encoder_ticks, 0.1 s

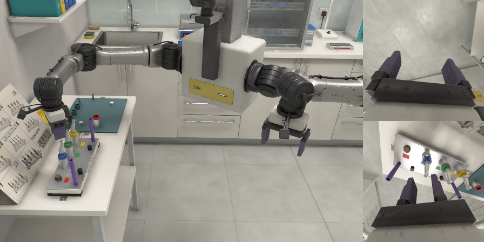R joints 97 45 -94 77 95 -92 59, 616 -326 192, -1 0 -100, -44 -90 0, 35. L joints 140 73 -121 116 110 -100 41, 399 398 303, 0 0 -100, 0 -100 0, 94. Torso joints 328. Base. Camera 1210 562 851, -72 -45 -53, -54 84 2
3151,2556,980,2927,3129,997,2716,35,3642,2878,671,3370,3296,913,2514,94,328,0,0,2048

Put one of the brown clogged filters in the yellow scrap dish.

3123,2468,969,2795,3119,1031,2781,35,3643,2879,671,3371,3297,913,2514,94,327,0,0,2048
